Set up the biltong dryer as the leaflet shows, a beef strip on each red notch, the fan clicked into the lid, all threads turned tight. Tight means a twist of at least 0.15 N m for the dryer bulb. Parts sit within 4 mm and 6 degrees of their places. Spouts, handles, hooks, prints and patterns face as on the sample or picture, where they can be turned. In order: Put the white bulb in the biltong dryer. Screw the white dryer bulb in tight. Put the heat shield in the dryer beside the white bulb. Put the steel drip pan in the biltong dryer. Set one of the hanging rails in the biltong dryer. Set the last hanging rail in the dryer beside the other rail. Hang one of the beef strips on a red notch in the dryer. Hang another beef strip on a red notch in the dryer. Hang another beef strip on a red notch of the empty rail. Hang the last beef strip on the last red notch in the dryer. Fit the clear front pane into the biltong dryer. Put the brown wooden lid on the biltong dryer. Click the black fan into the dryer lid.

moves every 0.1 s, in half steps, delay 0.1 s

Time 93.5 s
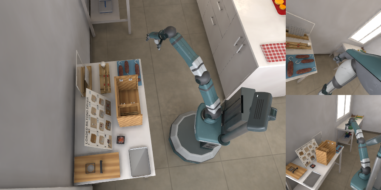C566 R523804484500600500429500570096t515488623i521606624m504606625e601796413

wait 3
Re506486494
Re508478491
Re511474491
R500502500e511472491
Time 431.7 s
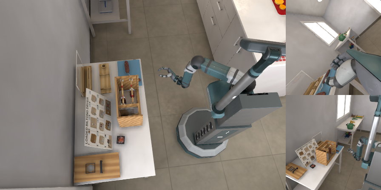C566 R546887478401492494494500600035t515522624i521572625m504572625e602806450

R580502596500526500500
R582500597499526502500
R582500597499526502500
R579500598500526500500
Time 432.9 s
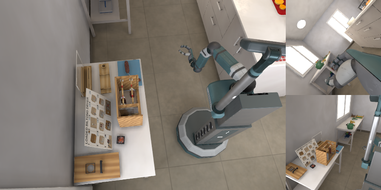C566 R594888538410491543543500590035t515522624i521572625m504572625e633808478

R574500587500518500500
R566500575500516500500
R549500554498512499500
R532498535498508499500
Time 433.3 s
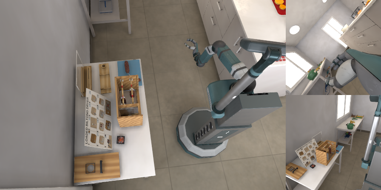C566 R609888556416490554554501584035t515522624i521572625m504572625e643810482

R517498518
hold
hold
hold
B497500503
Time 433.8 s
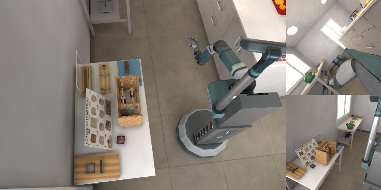C566 R611888559418491556556501583035t515522624i521572625m504572625e646810483

B488500511
B476500523
R499496494 B463499535
B452498545
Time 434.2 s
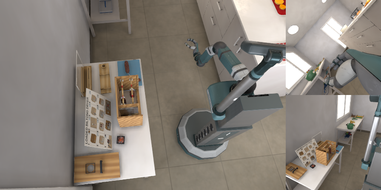C566 R605888550415491552552501585035t515522624i521572625m504572625e641810472

R499498497 B444497552
B439497556
B436497558
B436497558
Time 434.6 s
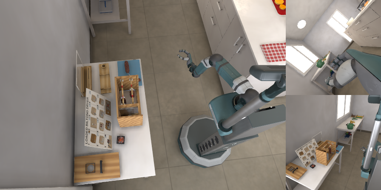C566 R583888512408491538538501592035t515522624i521572625m504572625e631810440

B439497556
R500500500500500500500 B445497551
B454498543
B464498532
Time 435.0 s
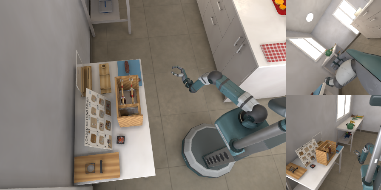C566 R568888470403491523523501597035t515522624i521572625m504572625e626810410

R499504504 B476499521
B489499509
R499502504 B501499507
R499502504 B512500519
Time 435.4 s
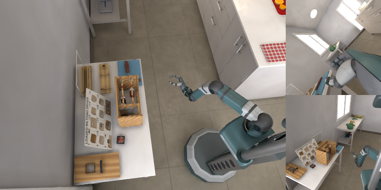C566 R565887456402491517518500598035t515522624i521571625m504572625e626810401

B521500538
R497500498 B529501553
R497502498 B535502564
B539502571
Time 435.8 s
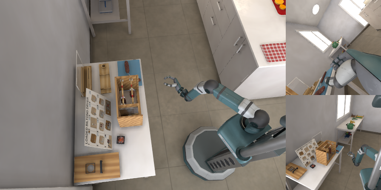C566 R545888449401491506506501600035t515522624i521572625m504572625e610810402

B541502572
B540502570
B536502565
B529502555
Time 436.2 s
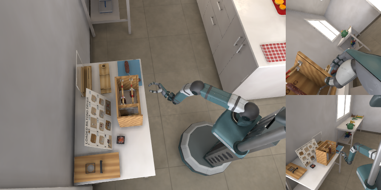C566 R514888431401491486486501599035t515522624i521572625m504572625e588810398

B522501541
B513501524
R503498502
R503498502
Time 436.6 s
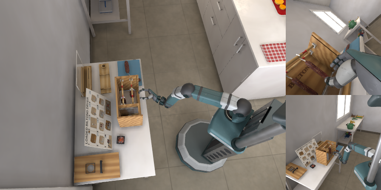C566 R499888419404491475475501597035t515522624i521571625m504572625e579810395

hold
hold
hold
hold
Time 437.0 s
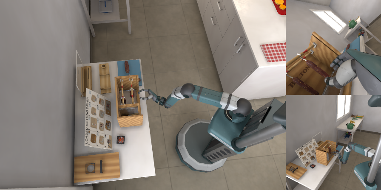C566 R500888420403491476476501597035t515522624i521572625m504572625e579810395

hold
hold
R501500506
R501500510502502501500
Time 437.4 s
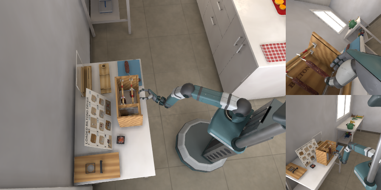C566 R500888420403491476476501597035t515522624i521571625m504572625e579810395

hold
R501500503
hold
hold
R486500500498498499500
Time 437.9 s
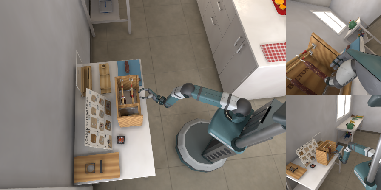C566 R500888421403491477476500597035t515522624i521572625m504572625e580811396

R472498498
R463498497500498500500
R463500497500498500500
R464500496500496500500
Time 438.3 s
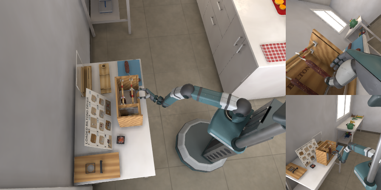C566 R493888421404491475475500597035t515522624i521572625m504572625e579813394

R467498492
R471496493
R477498495499498497500
R488498497
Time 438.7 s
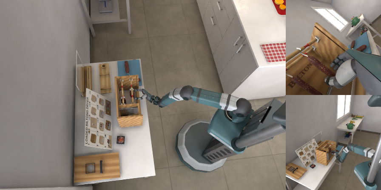C566 R487887419404491473472501596035t515522624i521572625m504572625e579814392

R497498498500500500500
R500500500
hold
Rt500504500i500496500m500496500
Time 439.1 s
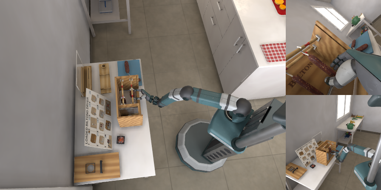C566 R486887419404491472472501596035t515522624i521572625m504572625e579815392

hold
Rm500496500
Rt500503500i500496500m500496500
Rt500503500i500496500m500496500
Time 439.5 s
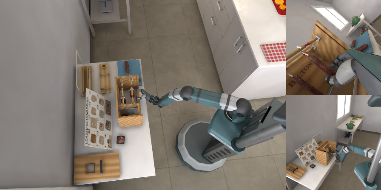C566 R486887419404491472472501596026t515526624i521567625m504568625e579815392

Rm500496500
Rt500503500i500496500m500496500
Rt500503500i500496500m500496500
Rt500503500i500496500m500496500
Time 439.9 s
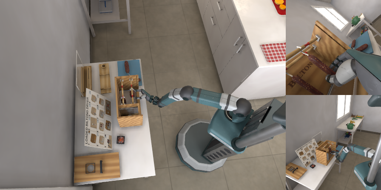C566 R486887419404491472472501596018t516529624i521562625m504563625e579815392

Rt500503500i500496500m500496500
Rt500503500i500496500m500495500
Rt500499500i500496500m501500500
Rt500502499i500499499m500500499
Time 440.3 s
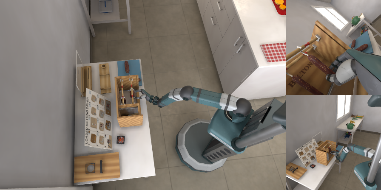C566 R486887419404491472472501596014t516530624i521559626m504559626e579815392

Rt500507498i500497499m500499499
Rt501513497i499495498m500497499
hold
Ri499493497m500495498
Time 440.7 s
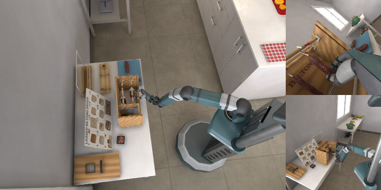C566 R486887419404491472472501596012t516533624i521559625m504560625e579815392

Ri500492497
hold
Ri500493498
hold
R500498500
R498488503502500504500
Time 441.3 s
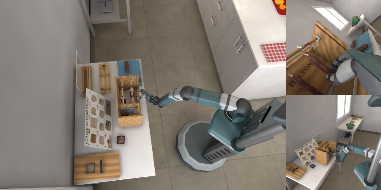C566 R486887419404491472472501596011t515532624i521559625m504559625e579814392

R492478504504500505500
R486476503503500499500
R483480501502500494500
R481496497501498491500
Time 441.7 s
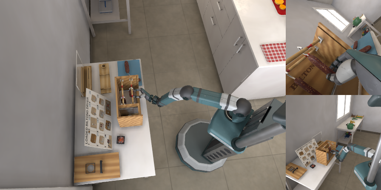C566 R484883419404491472472499596011t515532624i521559625m504559625e578811392

R486516493500498488500
R499534487500498488500
R511542483501498491500
R515540484500498493500
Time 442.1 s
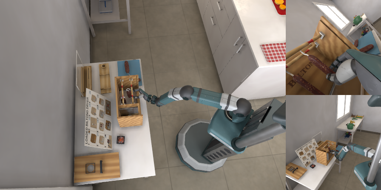C566 R482887418404498471471500596011t516532624i521559625m504559625e578812391

R512528489500500493500
R508516496501500496500
hold
R500500500
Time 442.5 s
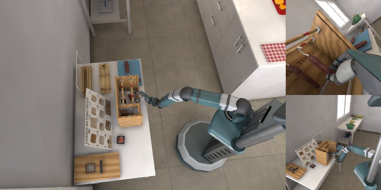C566 R485893416404502471471501596011t516532624i521559625m504559625e578815391

hold
B501500500
B509500500
B522500500
B532500494
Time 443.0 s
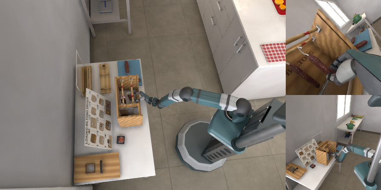C566 R482893413405502469469501595011t516532624i521559625m504559625e574815391

B531499487
B519499487
hold
hold
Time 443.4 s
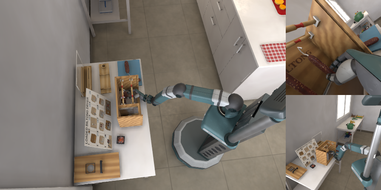C566 R473894422405503470470501595011t516532624i521559625m504559625e568815398

hold
hold
hold
hold
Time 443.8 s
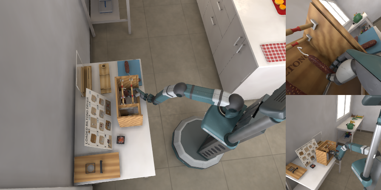C566 R475893424404503471471501596011t516532624i521559625m504559625e568815398

hold
hold
hold
R483498503502500501500
